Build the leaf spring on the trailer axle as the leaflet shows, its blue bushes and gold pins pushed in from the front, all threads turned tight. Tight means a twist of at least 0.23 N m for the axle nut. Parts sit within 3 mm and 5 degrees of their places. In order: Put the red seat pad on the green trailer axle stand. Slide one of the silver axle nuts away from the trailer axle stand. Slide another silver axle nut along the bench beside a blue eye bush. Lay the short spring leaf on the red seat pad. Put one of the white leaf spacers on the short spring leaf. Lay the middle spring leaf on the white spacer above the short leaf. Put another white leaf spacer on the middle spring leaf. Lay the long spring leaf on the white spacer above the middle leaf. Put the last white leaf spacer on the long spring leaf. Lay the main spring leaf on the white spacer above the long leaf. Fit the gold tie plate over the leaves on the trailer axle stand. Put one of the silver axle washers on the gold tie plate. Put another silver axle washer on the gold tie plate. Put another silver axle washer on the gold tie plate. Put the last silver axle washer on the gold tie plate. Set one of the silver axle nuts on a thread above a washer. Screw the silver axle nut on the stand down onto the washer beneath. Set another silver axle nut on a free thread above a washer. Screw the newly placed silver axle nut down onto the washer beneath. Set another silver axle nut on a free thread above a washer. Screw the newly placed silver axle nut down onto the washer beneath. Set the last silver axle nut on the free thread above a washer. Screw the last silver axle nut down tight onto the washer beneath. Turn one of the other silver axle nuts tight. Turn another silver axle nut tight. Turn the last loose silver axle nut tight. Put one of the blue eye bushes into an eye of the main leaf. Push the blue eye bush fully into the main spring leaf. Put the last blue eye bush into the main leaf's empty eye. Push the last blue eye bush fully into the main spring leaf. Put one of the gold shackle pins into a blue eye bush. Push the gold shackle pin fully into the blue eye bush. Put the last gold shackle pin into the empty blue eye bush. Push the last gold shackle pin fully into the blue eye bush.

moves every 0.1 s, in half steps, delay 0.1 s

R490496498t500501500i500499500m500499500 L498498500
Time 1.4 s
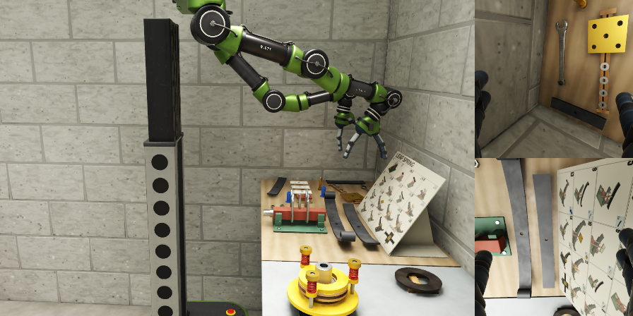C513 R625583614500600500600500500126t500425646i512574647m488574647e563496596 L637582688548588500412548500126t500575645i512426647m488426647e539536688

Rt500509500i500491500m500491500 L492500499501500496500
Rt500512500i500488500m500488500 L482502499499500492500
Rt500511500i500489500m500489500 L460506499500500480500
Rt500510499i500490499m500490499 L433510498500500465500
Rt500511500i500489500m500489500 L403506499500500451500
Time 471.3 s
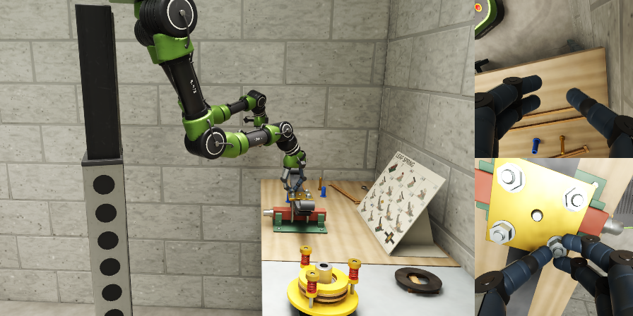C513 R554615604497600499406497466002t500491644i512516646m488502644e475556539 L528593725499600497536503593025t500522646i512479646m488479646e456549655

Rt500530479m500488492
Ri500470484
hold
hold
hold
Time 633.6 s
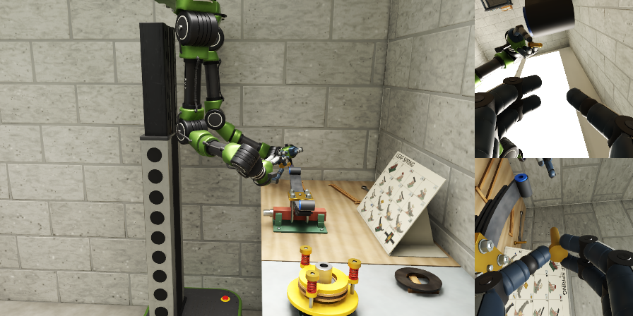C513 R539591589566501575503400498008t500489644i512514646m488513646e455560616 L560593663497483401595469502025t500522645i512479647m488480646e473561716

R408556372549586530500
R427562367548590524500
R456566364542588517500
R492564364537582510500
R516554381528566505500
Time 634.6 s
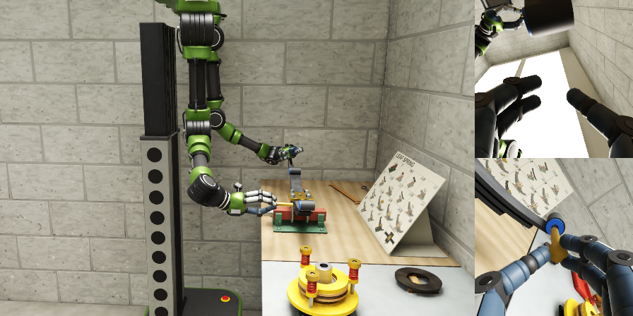C513 R529610544600500495498413450008t500489644i512514646m488513646e462560617 L560593663497483401595469502025t500522645i512479647m488480646e473561716

hold
hold
R504502500500504496500
R512504501501506494500
R522504503501508492500
R528502503499506494500
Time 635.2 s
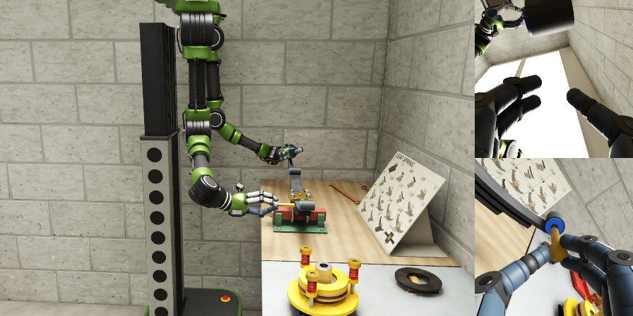C513 R530610544600498493495414450008t500489644i512514646m488513646e461560617 L560593663497483401595469502025t500522645i512479647m488480646e473561716

R526502503
R520500500500502498500
hold
hold
hold
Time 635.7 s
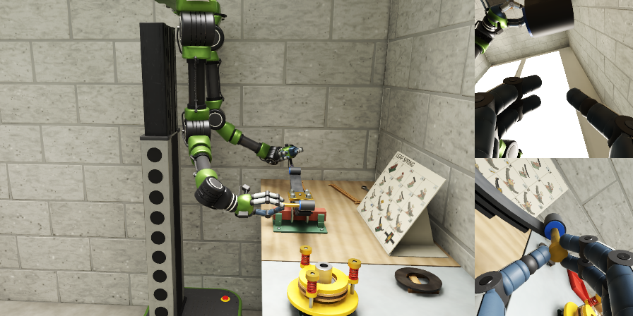C513 R535610544599496491492414450008t500489644i512514646m488513646e461560616 L560593663497483401595469502025t500522645i512479647m488480646e473561716

hold
R506498501
R516498500
R530498500t500521490i500481491m500478489
R538498498
R544498499
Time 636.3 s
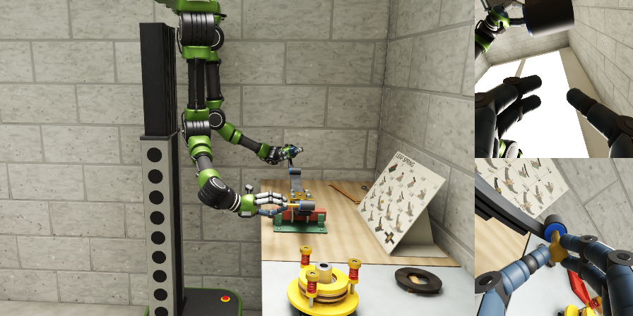C513 R539610544599496491492414450008t500488644i512514646m488513646e461560616 L560593663497483401595469502025t500522645i512479647m488480646e473561716

R543498497t500516493i500485494m500484493
R534500498t500506498i500495498m500494498
R524500501t500499500i500501500m500501500
R512498501t500498500i500502500m500502500
Rt500497500i500503500m500503500
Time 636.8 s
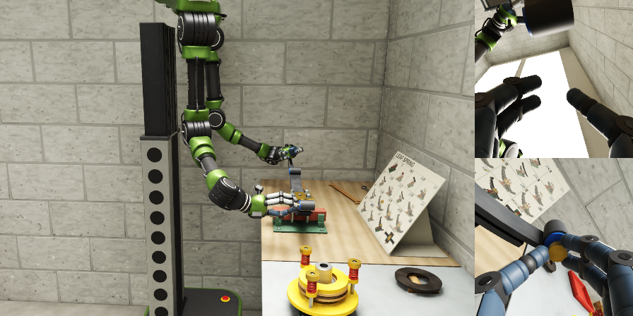C513 R546610544599496491492414450012t500487645i512516646m488515647e460561613 L560593663497483401595469502025t500522645i512479647m488480646e473561716

R500498500t500497500i500503500m500503500
Rt500497500i500503500
hold
R492498501t500497500i500500501m500502500
R478498501t500498500i500499500
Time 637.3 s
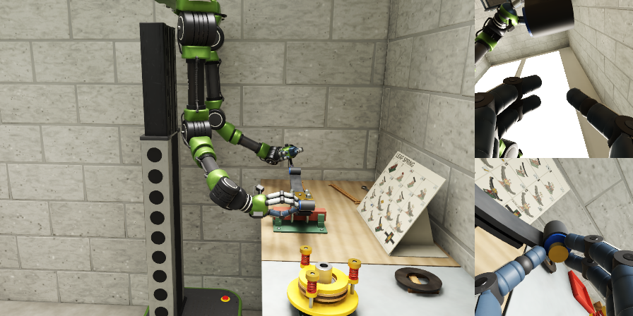C513 R547610543599496491492414450019t500483645i512519646m488518647e461561612 L560593663497483401595469502025t500522645i512479647m488480646e473561716

R466494500t500498500
R467482492
R478470483t500499500i500501500
R498472484
R511482489
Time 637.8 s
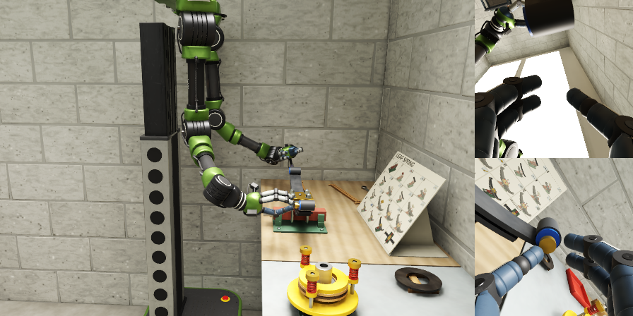C513 R542607542599496491492414450022t500480645i512519646m488519647e461561614 L560593663497483401595469502025t500522645i512479647m488480646e473561716

R517492496
R514496500t500499501
hold
R502498500
hold
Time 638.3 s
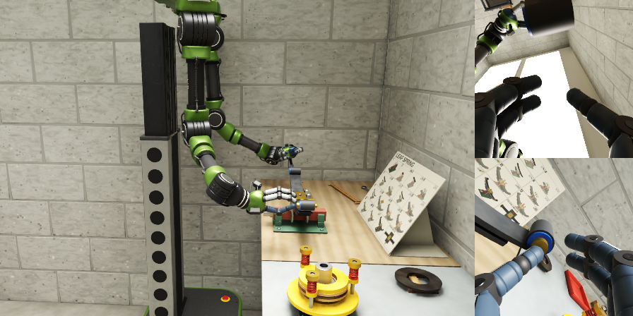C513 R544606541599496491492414450022t500480645i512520646m488519647e461561613 L560593663497483401595469502025t500522645i512479647m488480646e473561716

hold
hold
R492498501 L510506503511504495500
R478496501t500498500 L521512507525508491500
R455486503 L547526514550514484500
R439470505t500499500 L566536518571518476500
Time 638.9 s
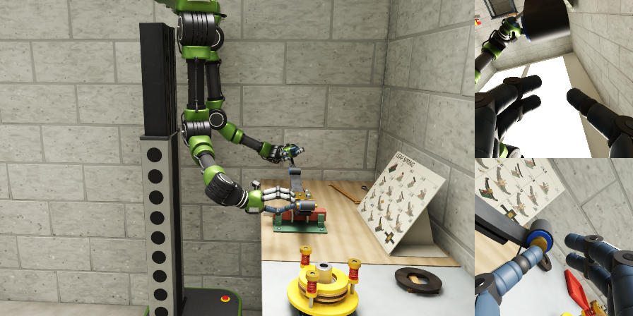C513 R543606541599496491492414450023t500479646i512520646m488519647e461561613 L562594664494491401594466497025t500522645i512479647m488480646e474561716

R443438505t500501500 L582546520590522470500
R457408503t500501500 L590550523601524466500
R478386501 L592554523605526464500
R490380501 L594556521607526464500
R496400502 L592558519607526464500
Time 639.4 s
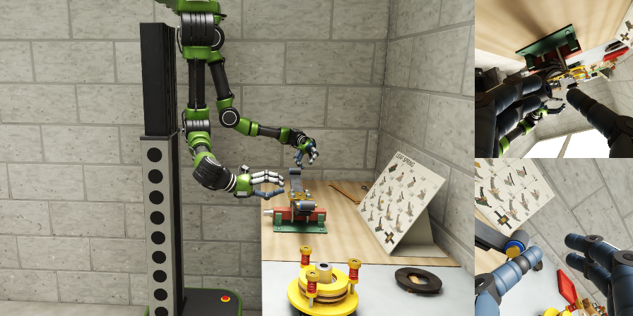C513 R534590541599497490492414450023t500479646i512520646m488519647e460560620 L579606668483556419582461457025t500522645i512479647m488480646e489559717

R498428500 L593558517607526464500
R498462500 L589556516605526466500
L581552514598524467500
L563540511578518473500
L543528507555514480500
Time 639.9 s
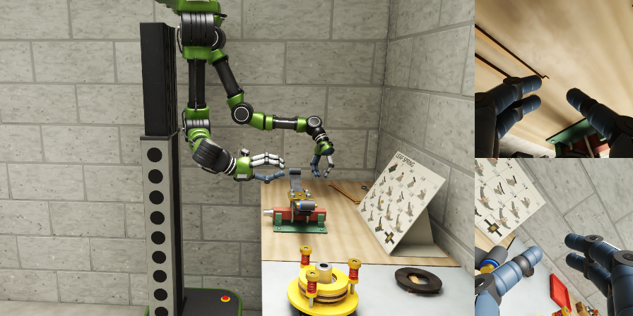C513 R534579541599496491492414450023t500479646i512520646m488519647e460560622 L599620673493598481564490423025t500522645i512479647m488480646e506553711

R496498502 L523516507532508488500
hold
hold
hold
hold
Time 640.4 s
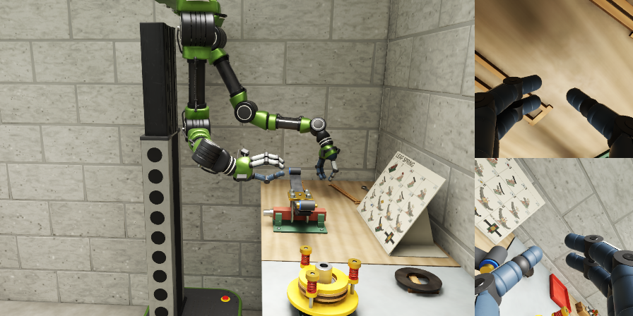C513 R534578541599496491492414450023t500479646i512520646m488519647e460560622 L603623674499600501559501420025t500522645i512479647m488480646e510551707

hold
B502499500
B510497500
B521494500
B532491500
B541487500
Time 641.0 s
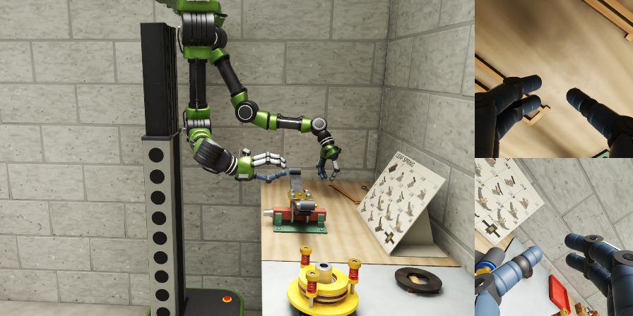C513 R536578541599496491491414450023t500479646i512520646m488519647e464560621 L606622673500600500559500420025t500522645i512479647m488480646e514551706

B549485500
B554484501
B556484501
B555483500
B552484500
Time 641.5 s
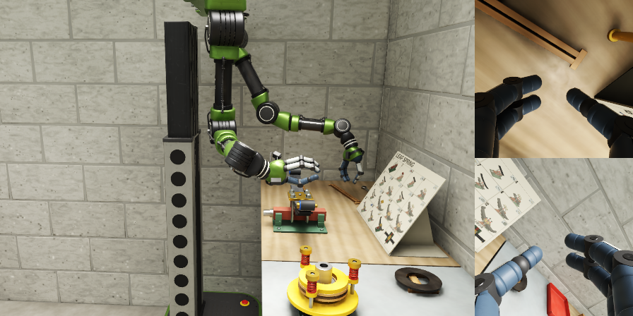C513 R562579531600496491492414450023t500479646i512520646m488519647e488560612 L632623664499600500560501420025t500522645i512479647m488480646e538551697

B547486500
B539489500
B530491500
B519494500
B509497500
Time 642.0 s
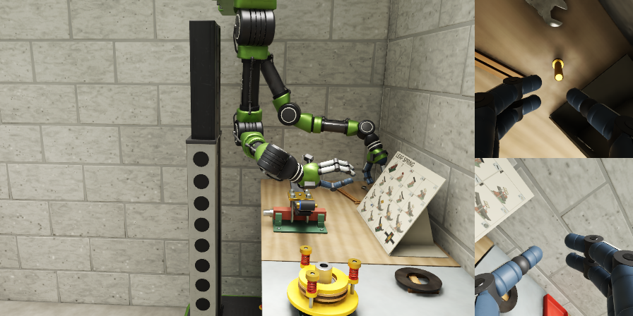C513 R585579523600496491492414450023t500479646i512520646m488519647e510560604 L654623656499600501560501420025t500522645i512479647m488480646e560551689

hold
hold
hold
hold
hold
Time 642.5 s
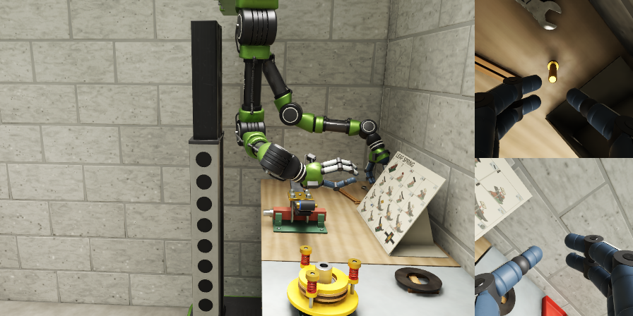C513 R585578523599496491492414450023t500479646i512520646m488519647e512560604 L655622655500600500560500420025t500522645i512479647m488480646e562551688

hold
hold
hold
hold
hold
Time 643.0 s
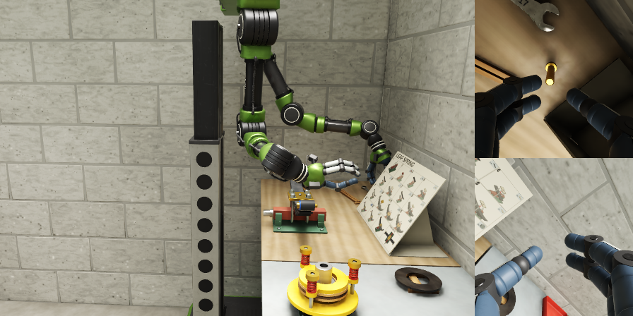C513 R587579523599496491492414450023t500479646i512520646m488519647e512560603 L656623655499600500560501420025t500522645i512479647m488480646e562551688

hold
hold
L498524500
L494546499
L492560501
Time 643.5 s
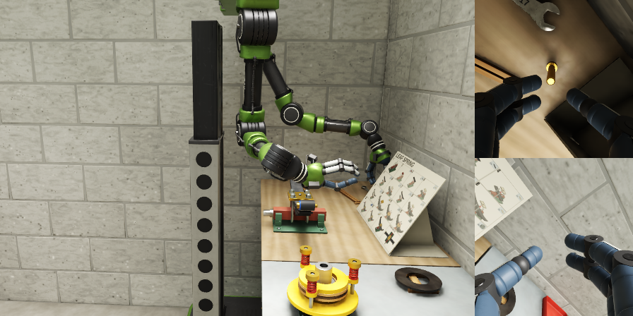C513 R586579523599496491492414450023t500479646i512520646m488519647e512560603 L656623655499600500560501420025t500522645i512479647m488480646e562551688

L496558502498500498500
L498554502
L498550502
L498540502
L498530502
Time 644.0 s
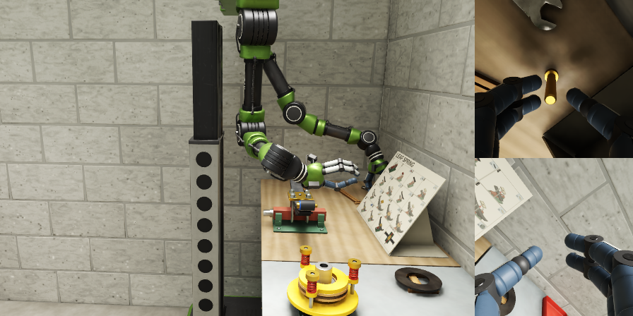C513 R586578523599496491492414450023t500479646i512520646m488519647e512560603 L655636655500600500560500420025t500522645i512479647m488480646e566549687

hold
hold
hold
Lt500496500i500504500m500504500
Lt500495500i500505500
Li500505500m500505500
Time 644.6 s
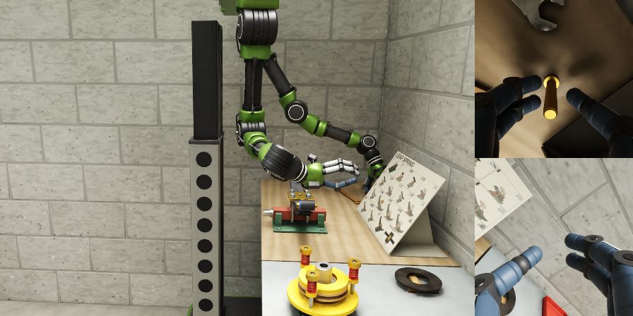C513 R586578523599496491492414450023t500479646i512520646m488519647e512560603 L655639655500600500560500420024t500521645i512480647m488480646e567548687

Lt500495500i500505500m500505500
Lt500495500i500505500m500505500
Lt500495500i500505500m500505500
Lt500495500i500505500m500505500
Lt500495500i500506500m500505500
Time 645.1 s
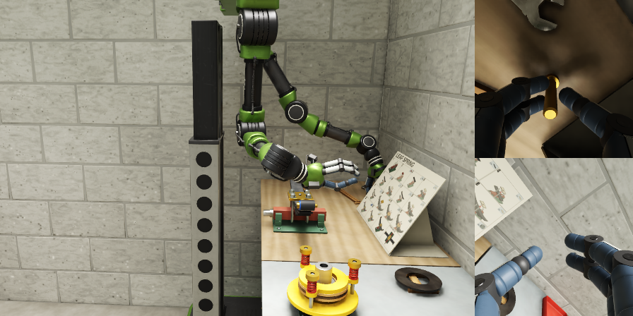C513 R586579523599496491492414450023t500479646i512520646m488519647e512560603 L655639655500600500560500420009t500513645i512487647m488487646e567548687

Lt500495500i500506500m500505500
Lt500501500i500501500m500505500
Lt500498499i500502499m500501499
Lt500495498i500504498m500503498
Lt500491496i500507497m500505497
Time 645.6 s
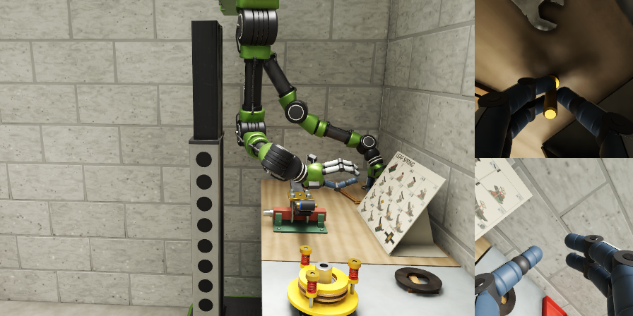C513 R586578523599496491492414450023t500479646i512520646m488519647e512560603 L655639655500600500560500420002t500511646i512492647m488492647e567548687

Lt500490496i500507497m500506497
hold
hold
hold
Lt500494497
